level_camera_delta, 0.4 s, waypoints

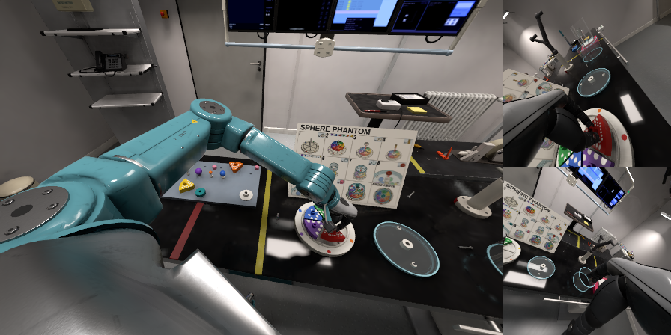R 473 139 -68, 0 100 0, 63 0 77, 96, tips 15 -12 123, 21 106 124, 4 106 125. L 249 474 254, 0 100 -9, -97 -2 -23, 2, tips 16 -34 124, 17 -57 126, 7 -45 63. Base. Head 39 42. Camera 565, 0 67 74, 100 0 0

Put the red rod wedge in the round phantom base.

R500500500 L500502501500499500498t501491498i501508497m500500500
